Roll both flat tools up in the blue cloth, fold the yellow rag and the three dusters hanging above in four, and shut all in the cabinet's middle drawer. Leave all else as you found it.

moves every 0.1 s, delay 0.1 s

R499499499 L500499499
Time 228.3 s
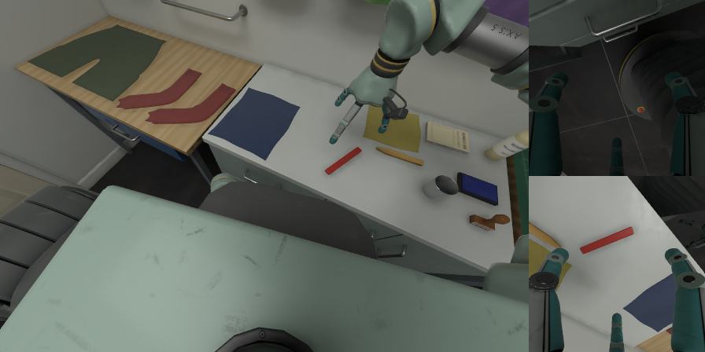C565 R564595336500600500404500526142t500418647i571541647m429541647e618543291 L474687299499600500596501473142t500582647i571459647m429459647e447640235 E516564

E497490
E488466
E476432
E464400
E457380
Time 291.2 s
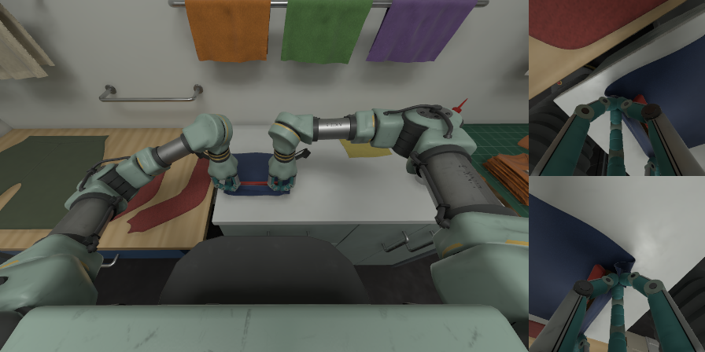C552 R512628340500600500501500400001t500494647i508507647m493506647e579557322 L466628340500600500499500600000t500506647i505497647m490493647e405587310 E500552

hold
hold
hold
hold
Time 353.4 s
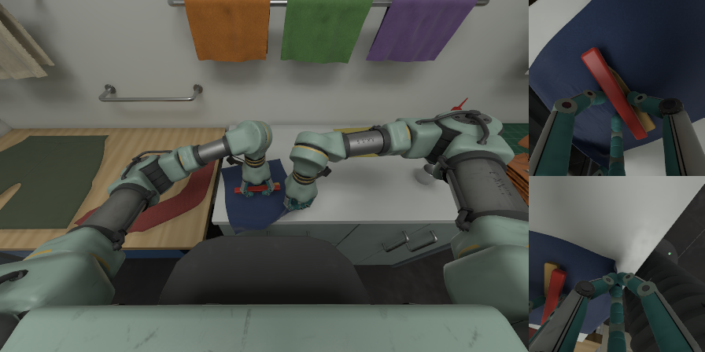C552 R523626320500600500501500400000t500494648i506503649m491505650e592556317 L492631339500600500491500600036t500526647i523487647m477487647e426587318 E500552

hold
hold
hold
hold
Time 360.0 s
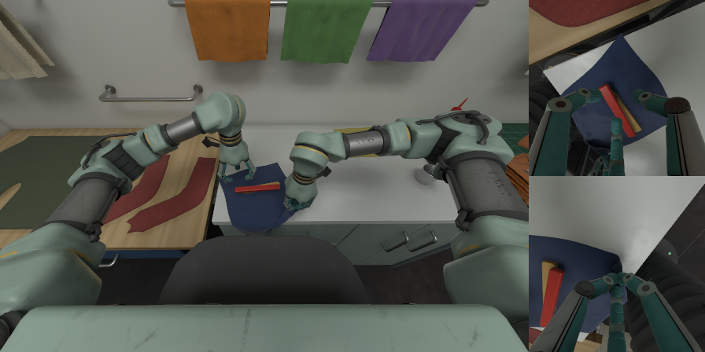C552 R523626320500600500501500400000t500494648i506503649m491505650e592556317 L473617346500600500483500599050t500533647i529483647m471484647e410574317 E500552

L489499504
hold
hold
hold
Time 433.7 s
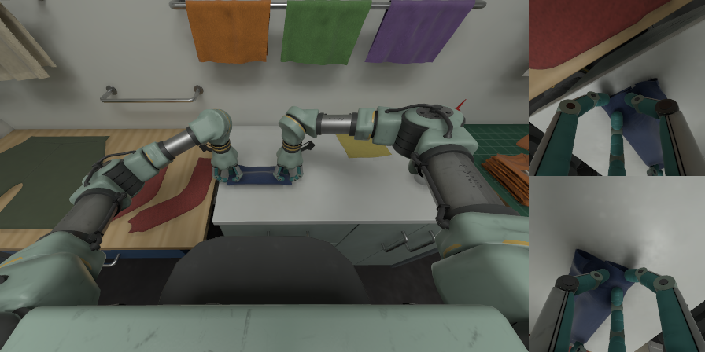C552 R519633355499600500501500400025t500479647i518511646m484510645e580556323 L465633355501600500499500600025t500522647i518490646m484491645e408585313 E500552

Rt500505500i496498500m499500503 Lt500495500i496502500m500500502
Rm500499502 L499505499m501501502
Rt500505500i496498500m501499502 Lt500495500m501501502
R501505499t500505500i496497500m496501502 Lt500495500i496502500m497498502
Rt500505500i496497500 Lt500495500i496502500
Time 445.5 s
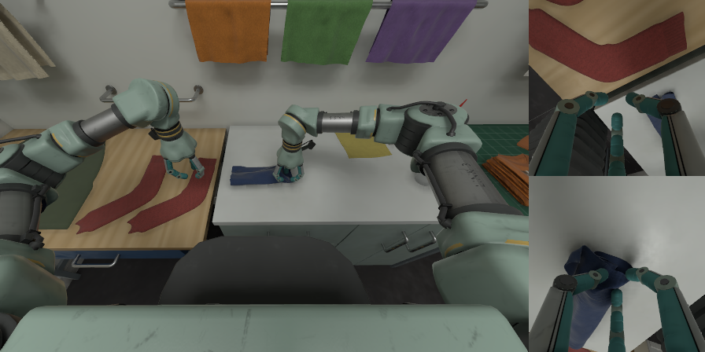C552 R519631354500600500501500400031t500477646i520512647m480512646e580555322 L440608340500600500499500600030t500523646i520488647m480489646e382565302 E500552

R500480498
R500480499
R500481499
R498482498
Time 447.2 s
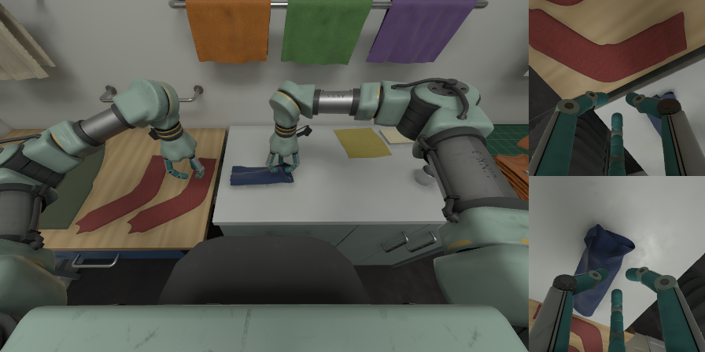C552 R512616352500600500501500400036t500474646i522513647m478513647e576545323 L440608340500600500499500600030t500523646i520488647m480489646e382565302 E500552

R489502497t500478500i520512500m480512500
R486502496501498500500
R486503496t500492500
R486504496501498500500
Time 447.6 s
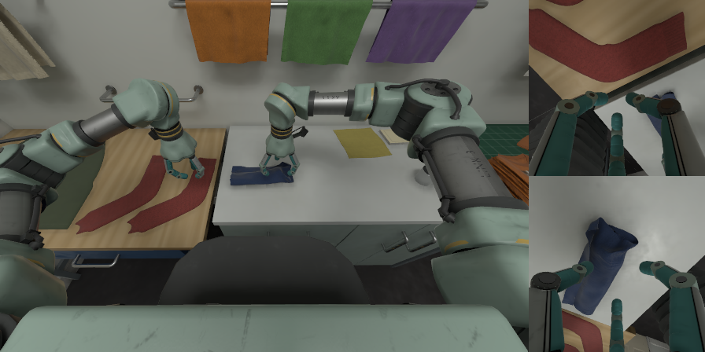C552 R509617352500600501503501400082t500451647i542524647m458524647e572546324 L440608340500600500499500600030t500523646i520488647m480489646e383565302 E500552

R486505497
R487505497502499500500
R487506497502499500500
R488506497502498500500
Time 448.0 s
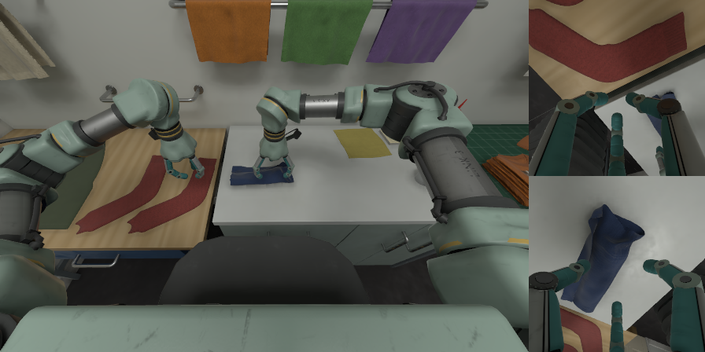C552 R504618351501600502504502400086t500449647i544525647m456525647e568547325 L440608340500600500499500600030t500523646i520488647m480489646e383565302 E500552

R489507497
R489507497
R490508497
R490509497
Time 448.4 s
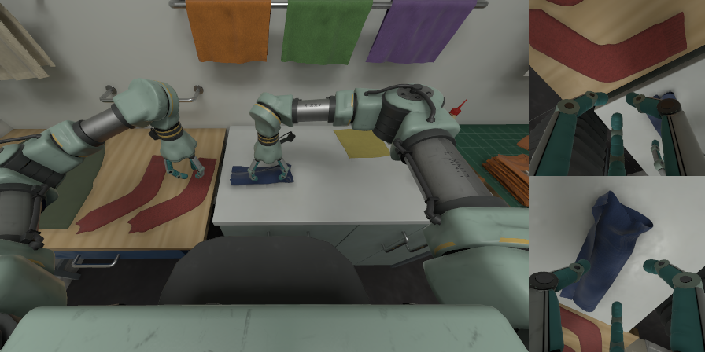C552 R500621350501600503506503400086t500449647i544525647m456526647e565549326 L440608340500600500499500600030t500523646i520488647m480489646e383565302 E500552

R491510497
R492511497
R493510498
R495508498
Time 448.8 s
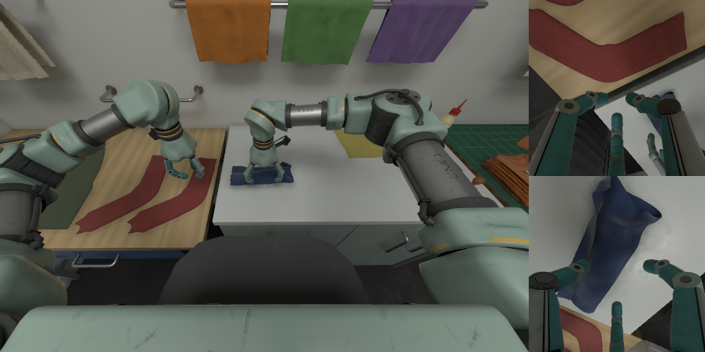C552 R497625350501600503506503400086t500449647i544525647m456526647e562552326 L440608340500600500499500600030t500523646i520488647m480489646e383565302 E500552

R496506498
hold
hold
hold
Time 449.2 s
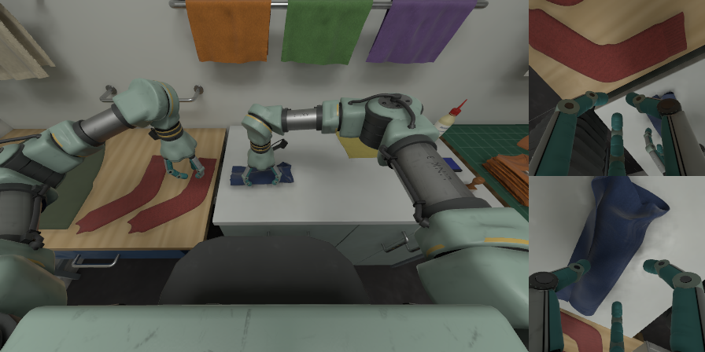C552 R495627350501600503506503400086t500449647i544525647m456526647e561553326 L440608340500600500499500600030t500523646i520488647m480489646e383565302 E500552

hold
hold
hold
R502498500
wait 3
R501500499
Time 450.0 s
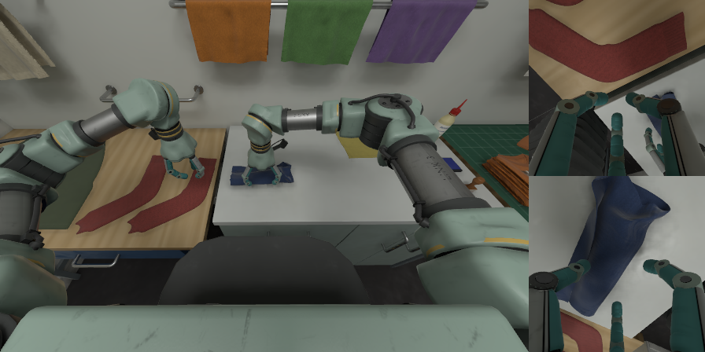C552 R495627350501600504506503400086t500449647i544525647m456526647e561553326 L440608340500600500499500600030t500523646i520488647m480489646e383565302 E500552

R501502499
R501505499
R501507499
R501508499
R501508499500499500500
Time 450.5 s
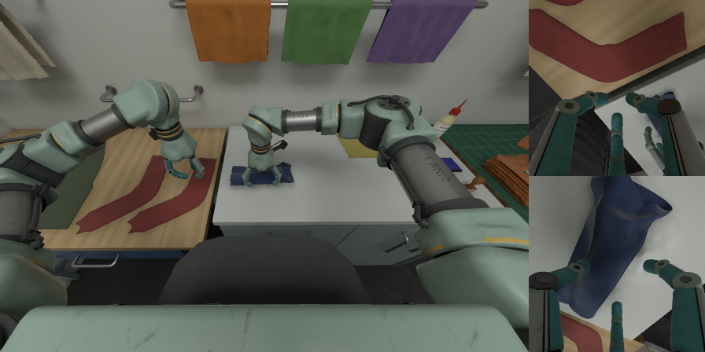C552 R496629350501600503506503400086t500449647i544525647m456526647e561554326 L440608340500600500499500600030t500523646i520488647m480489646e383565302 E500552

R501508499
R501507499
R501507500
R501507500
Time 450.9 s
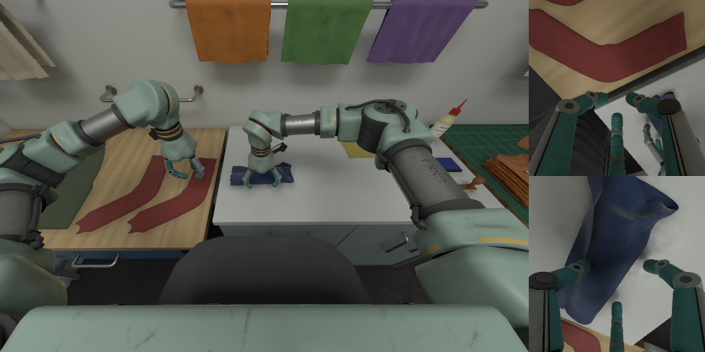C552 R496632350501600503506503400086t500449647i544525647m456526647e560556326 L440608340500600500499500600030t500523646i520488647m480489646e383565302 E500552

R501506500
R501505499
hold
R501503498
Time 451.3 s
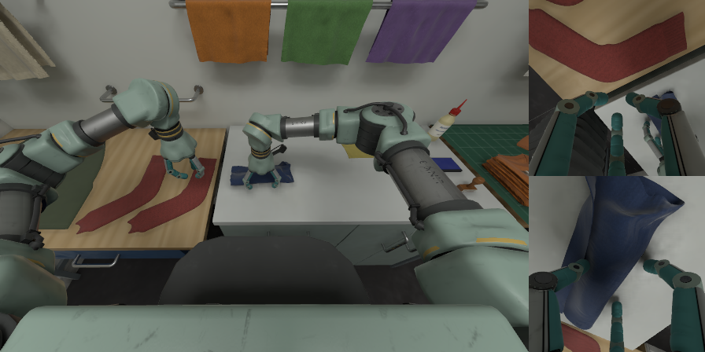C552 R495634350501600504506504400086t500449646i544525647m456526647e560558326 L440608340500600500499500600030t500523646i520488647m480489646e383565302 E500552

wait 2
Rt500501500
hold
Rt500505500i496497500m504497500
hold
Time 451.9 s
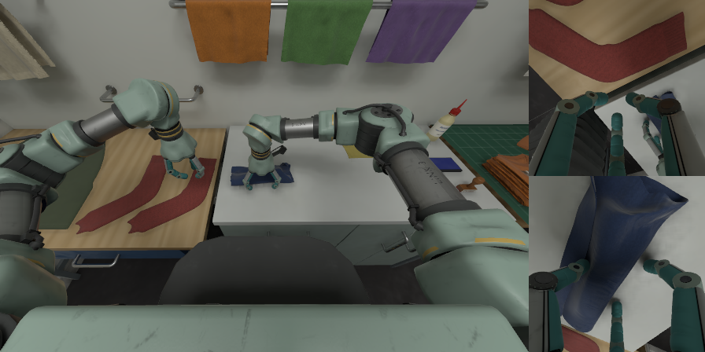C552 R495634350501600503506503400086t500449647i544525647m456525646e560558326 L440608340500600500499500600030t500523646i520488647m480489646e383565302 E500552

Rt500505500i496497500m504497500
Rt500505500i496498500m504498500
Rt500505500i495498500m504498500
Rt500505500i495498500m504498500
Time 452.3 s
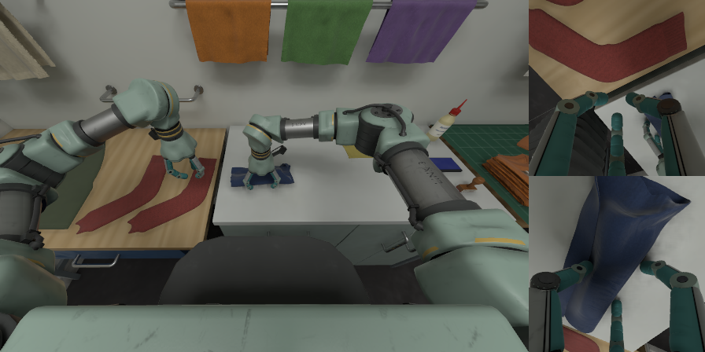C552 R495634350501600503506503400075t500455647i539522647m460523646e560558326 L440608340500600500499500600030t500523646i520488647m480489646e383565302 E500552

Rt500505500i495497500m504498500
Rt500505500i495497500m504498500
R501499499t500505500i495497500m504498500
Rt500505500i495497500m504497500
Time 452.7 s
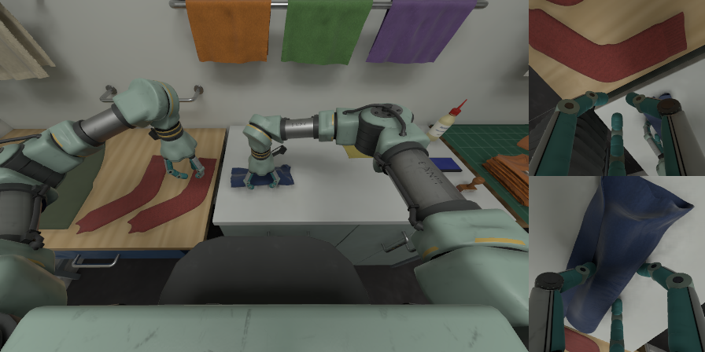C552 R496634350501600503506503400067t500458647i534520647m463522646e560558326 L440608340500600500499500600030t500523646i520488647m480489646e383565302 E500552

Rt500501499i495496499m504497500
Ri495495499
Ri495495499m504497500
Rt500501500m504497500
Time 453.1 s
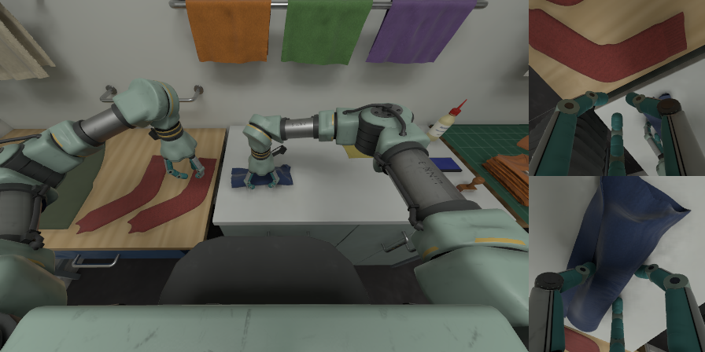C552 R496634350501600504506503400063t500457646i530519647m466521647e560558326 L440608340500600500499500600030t500523646i520488647m480489646e383565302 E500552

Rt500500501i496496500m504497500
Ri496496500m504496500
Rt500501500i495496500m504496500
Ri495496499m504497500
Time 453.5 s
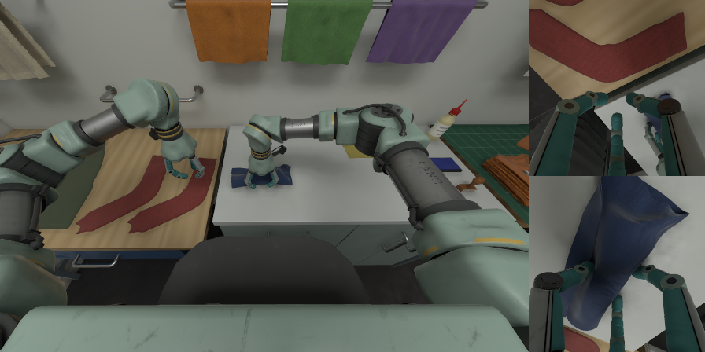C552 R495634350501600503506503400059t500455647i527517647m470518647e560558326 L440608340500600500499500600030t500523646i520488647m480489646e383565302 E500552

Ri494495499m505497500
Rt500501499m505497499
Ri494495499m505496499
Rt500501500i494495499m505496500
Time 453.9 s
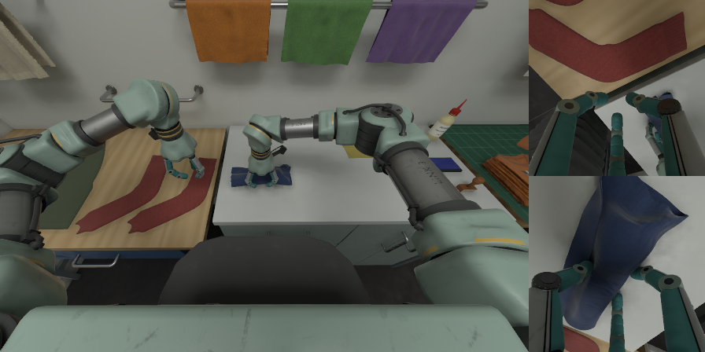C552 R496634350501600503506503400054t500453647i524515647m474516647e560558326 L440608340500600500499500600030t500523646i520488647m480489646e383565302 E500552

Rt500501500
Rt500501500i494495499m504497500
Rt500501500i494495499m505497500
Rt500501500i494495499m505497500
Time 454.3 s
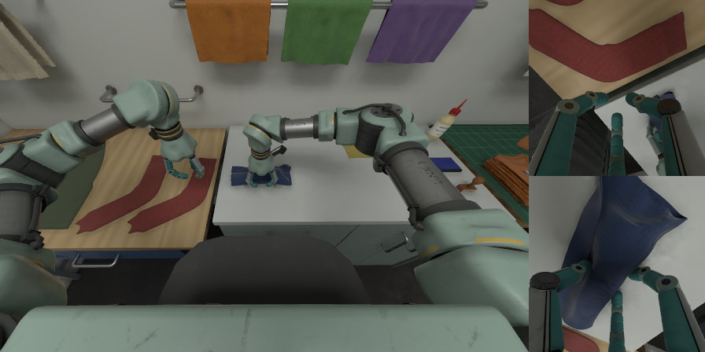C552 R496634350501600503506503400050t500451647i521514648m478513647e560558326 L440608340500600500499500600030t500523646i520488647m480489646e383565302 E500552

Rt500501500i494495499m505497500
Rt500501500i494495499m506496499
Rt500501500i493495499m506496499
Rt500500499i493495499m506496500
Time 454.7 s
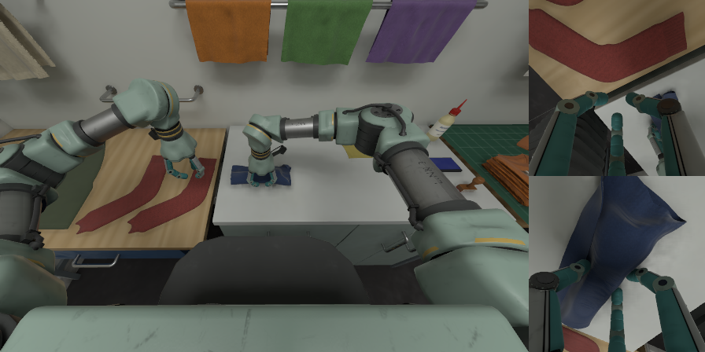C552 R496634350501600503506503400046t500449647i519512648m483511647e560558326 L440608340500600500499500600030t500523646i520488647m480489646e383565302 E500552

Ri493494499
Rt500501500i494495499m506496499
Rt500501501i494495499m507495499
Ri493495499m506496499
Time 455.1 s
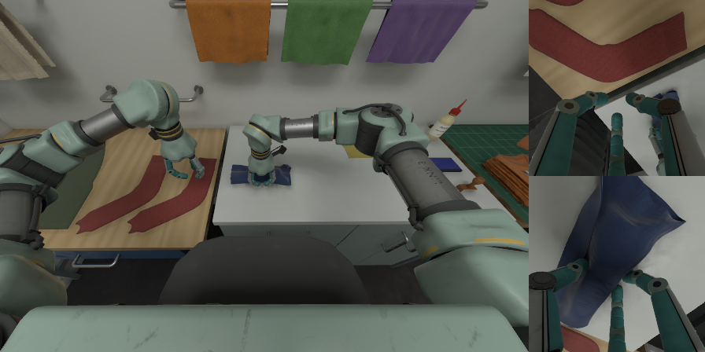C552 R495634350501600503506503400040t500447646i513509648m488508648e560558326 L440608340500600500499500600030t500523646i520488647m480489646e383565302 E500552

Rt500501500i493495499m506496499
Rt500500499i493494499m507495499
Ri493494498
Rt500501500i493494498m507495498
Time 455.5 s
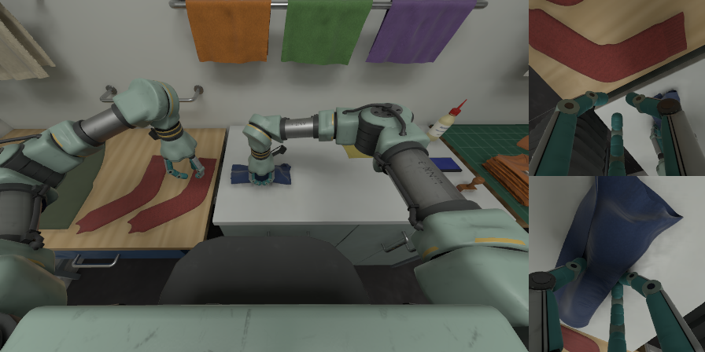C552 R495634350501600503506503400033t500443646i507505648m493505648e560558326 L440608340500600500499500600030t500523646i520488647m480489646e383565302 E500552

Ri496497498m504497498
Rt500507500i493495495m507495495
Rt500511500i489493493m511493493
hold
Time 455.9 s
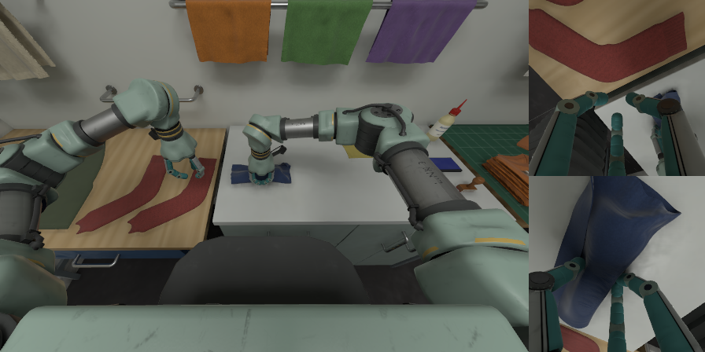C552 R495634351501600504506504400031t500443646i505503648m494503648e560558326 L440608340500600500499500600030t500523646i520488647m480489646e383565302 E500552

hold
hold
hold
Rt500510500
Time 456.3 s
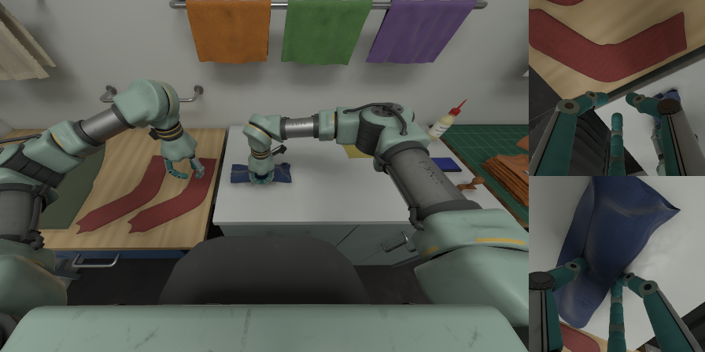C552 R495633351500600505506505400028t500447646i505502647m494502647e560557326 L440608340500600500499500600030t500523646i520488647m480489646e383565302 E500552

Rt500508500m511494494
Rt500506500i488495494m512495494
hold
Rt500506500
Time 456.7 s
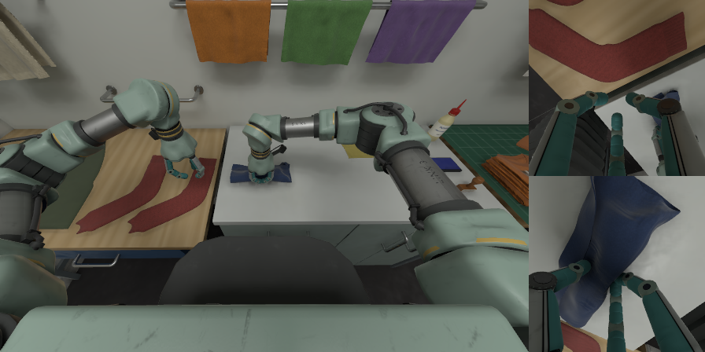C552 R495633351500600505506505400024t500451646i505501648m494501648e560557327 L440608341500600500499500600030t500523646i520488647m480489646e383565303 E500552

Rt500506500i487495493m513494493
Rm514494493
Rt500505501i486495493
R502504499498500500500
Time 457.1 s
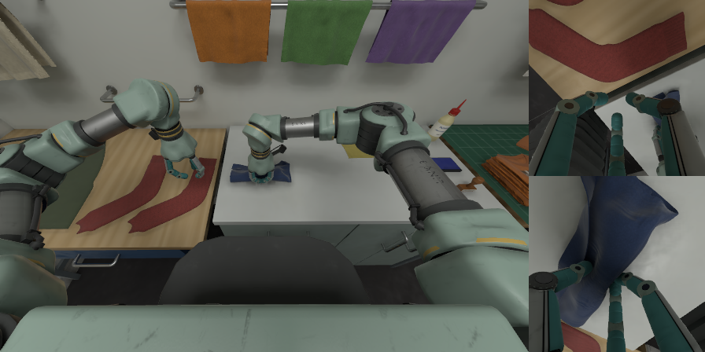C552 R495633351500600505506505400023t500453645i505500648m495500648e560557327 L440608341500600500499500600030t500523646i520488647m480489646e383565303 E500552

hold
Rt500505500
Ri486495492
Rt500505500
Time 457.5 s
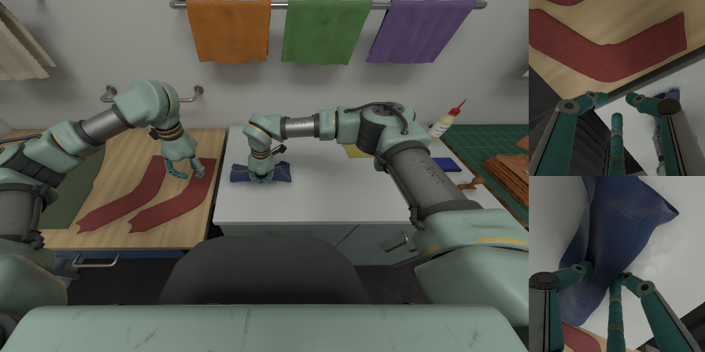C552 R495633351500600506507506400022t500454646i505500648m495500648e560557327 L440608341500600500499500600030t500523646i520488647m480489646e383565303 E500552

Rt500505500
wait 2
R503503498
R503501498
R503498498
R502496498
R502493498
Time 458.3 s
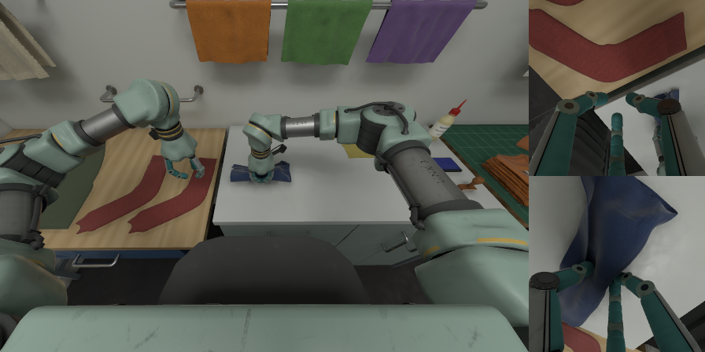C552 R495633351500600505507505400021t500455646i505500648m495500648e560557327 L440608341500600500499500600030t500523646i520488647m480489646e383565302 E500552

R501492498
R501490499
R501489499t500502500
R501490499t500502500
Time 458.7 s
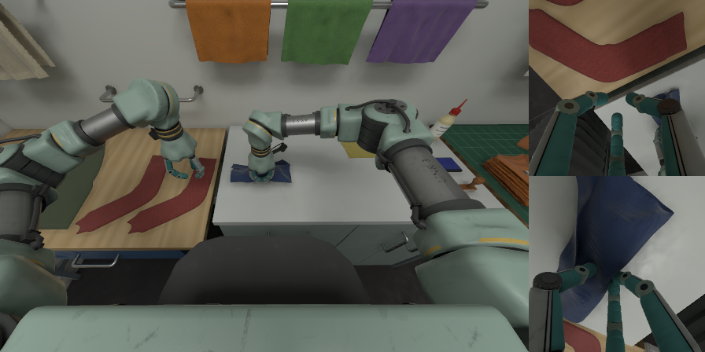C552 R495630350501600504506504400019t500459646i505498648m494498648e561555326 L440608340500600500499500600030t500523646i520488647m480489646e383565302 E500552

R501492499
Rt500501501i495502499m506502499
Rt500503501
Rt500504501
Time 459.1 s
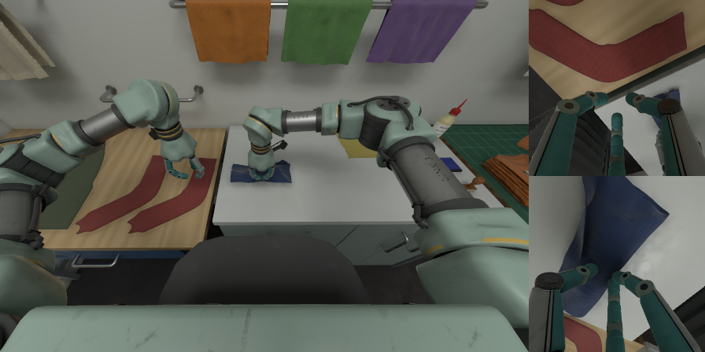C552 R496628350500600504506504400018t500461646i506498648m494498648e561554326 L440608340500600500499500600030t500523646i520488647m480489646e383565302 E500552

Rt500504500i496502498m504502498
Rt500505500i497502498m503502498
Rt500505500
Rt500505500i497501498m503501498
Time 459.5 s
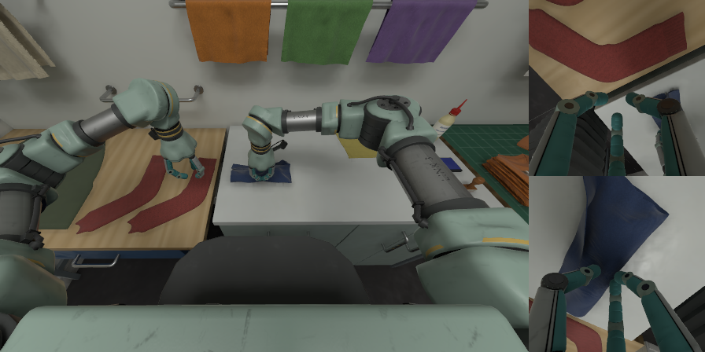C552 R496628350500600504506504400015t500467647i507501649m494501649e561554326 L440608340500600500499500600030t500523646i520488647m480489646e383565302 E500552

Rt500505500
Rt500505500
Rt500505500
Rt500505500
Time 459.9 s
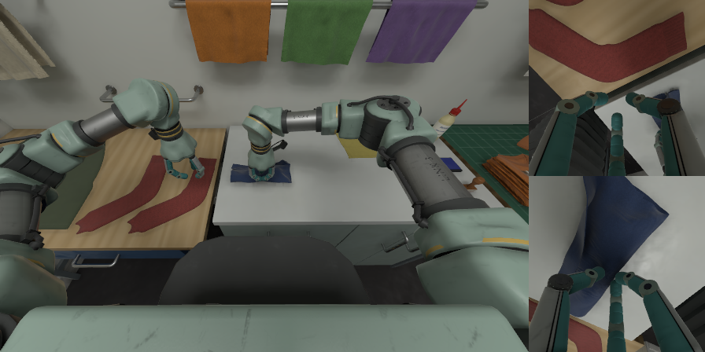C552 R496628350500600504506504400011t500473647i507502648m494502648e561554326 L440608340500600500499500600030t500523646i520488647m480489646e383565302 E500552

Rt500505500
Rt500505500
Rt500505500
Rt500505500
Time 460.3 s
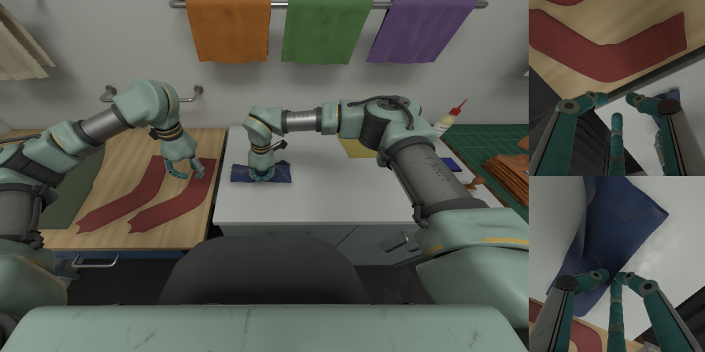C552 R495628350500600504506504400007t500480647i507502648m494502648e561554326 L440608340500600500499500600030t500523646i520488647m480489646e383565302 E500552

Rt500505500
R501498499t500503500i506505498m493505498
R501496501t500493500i514510498m486510498
R501494502t500483500i520513499m480513499
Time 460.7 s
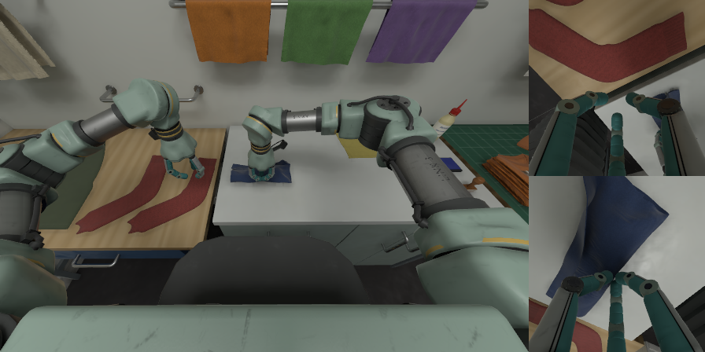C552 R495628350500600504506504400005t500485647i507503647m493503647e561554326 L440608340500600500499500600030t500523646i520488647m480489646e383565302 E500552

R501492504t500477500i524514500m476514500
R501491504t500475500i524514501m476514501
R501490504t500479500i520512500m480511500
R501491504
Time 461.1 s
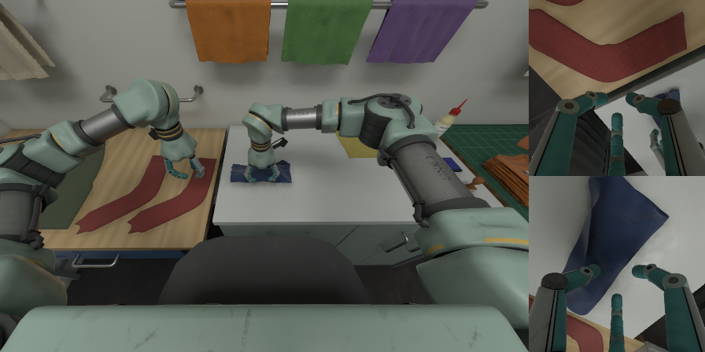C552 R495626352500600504507504400069t500457647i536521647m464521647e560552326 L440608340500600500499500600030t500523646i520488647m480489646e383565302 E500552

hold
R501496501
Rm499501500
hold
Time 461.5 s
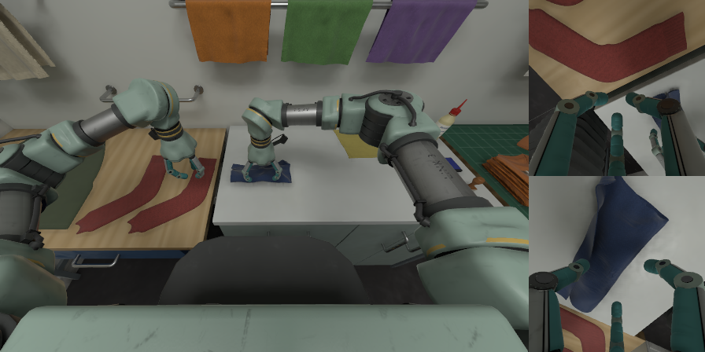C552 R496625353500600504506504400088t500448647i545526646m456525646e560551326 L440608340500600500499500600030t500523646i520488647m480489646e383565302 E500552

hold
R502498499500502500500t500504500i496498500m504498500 L502499499500498500500t500501500i501499500m499499500
R504497499500504500500t500512500i490494500m510494500 L503499500500496500500
R506495499500508500500t500512500i490494500m510494500 L505500501500493500500
R509494500500511500500t500512500i490494500m510494500 L507501503500489500500i501500500
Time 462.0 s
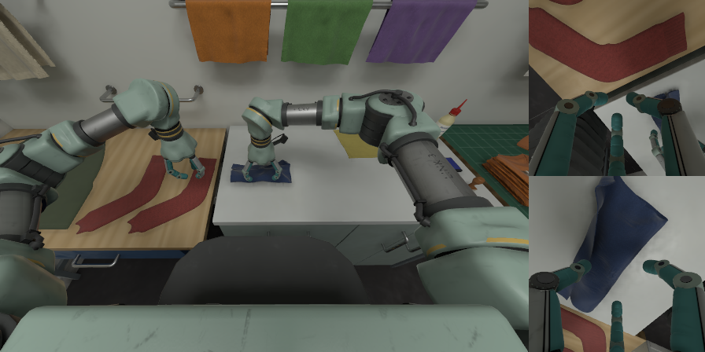C552 R496624353501600503504503400074t500456647i539523646m461522647e561551326 L440608340501600500496500600032t500524646i521488647m479488646e383564302 E500552

R511493500500515501500t500513500i490494500m510494500 L509503504500485500500
R513492500499518501500t500513500i490494500m511494500 L510503505500483500500
R514492500499520501500t500508500i490494500m510494500 L511504505500481500500
R514492500499521500500t500506500i496498500m505497500 L512504506500480501500
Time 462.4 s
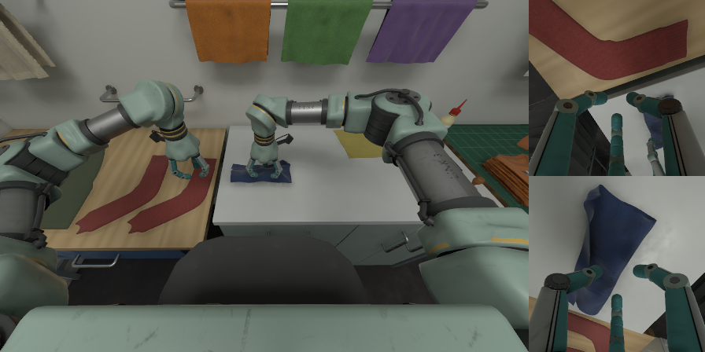C552 R499622353501600503487503401045t500471647i527516647m473515647e564551326 L443610342501600500480500598033t500524646i521488647m479488647e385564304 E500552

R514493500500521500500i496497500m504498500 L512505506500479501500
R514494500499521500500t500504499i497498499m504498499 L513505506500479500500
R515495500499521500500t500507497i492495497m508495497 L512506506500479500500
R514496500499521501500t500499500i499499500m501500500 L512506506500480500500
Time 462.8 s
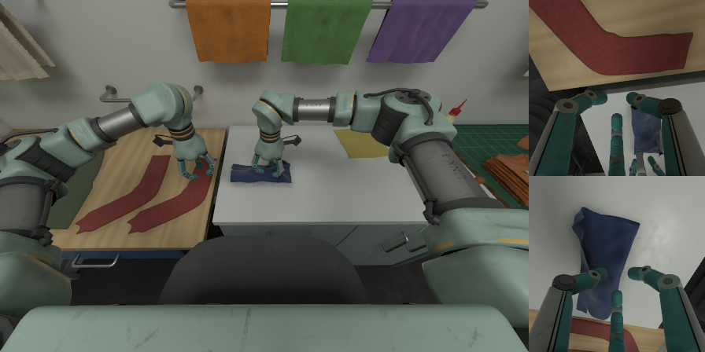C552 R503620354501600502464502407032t500477646i522512646m479512646e568551325 L447612344500600500458500591033t500524646i521488647m479488647e388563307 E500552

R513496500499521501500t500497501m498501501 L512506506500480500500
R513497500500522501500 L513506506500480500500
R513497500499522500500i501501501 L513506506500479500500
R513498500500521500500 L513506506500479500500
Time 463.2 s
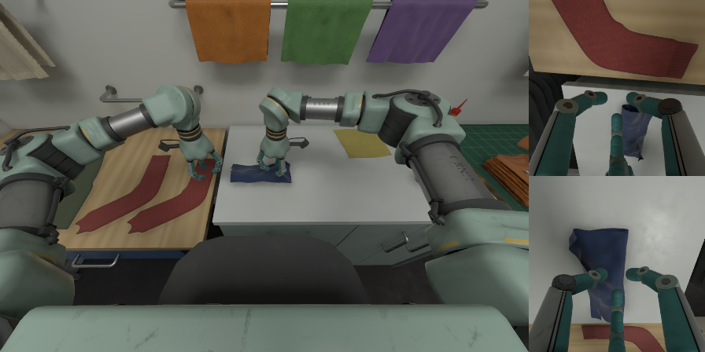C552 R508620354500600501443501418033t500475647i521512646m479512646e572551325 L450614346500600500439500579033t500524646i521488647m479488647e391563309 E500552

R513498500500521500500 L513506506500479500500
R513499500500521500500 L512507506500480500500e513504508
R512500500500521500500 L512507506500480500500e514506508
R512502500500521500500 L513508506500480500500
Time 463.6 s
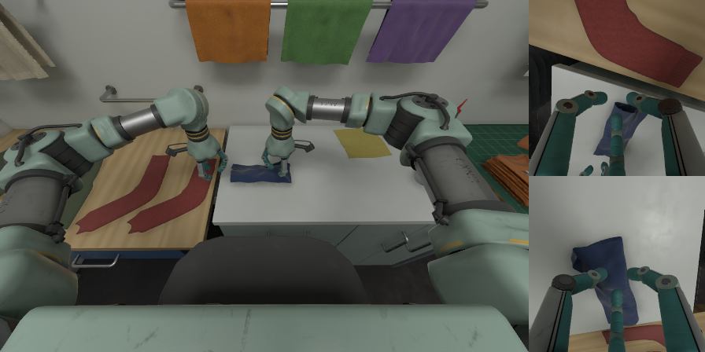C552 R511619354501600500425501434033t500475647i521512647m479512647e575553324 L454617349500600500422500563033t500524646i521488647m479488647e395564311 E500552

R512503500500521500500 L513508506500479500500
R512504500500522500500 L513508507500479500500
R511505500500522500500 L513508506500479500500
R511506500500522500500 L513508506500479500500
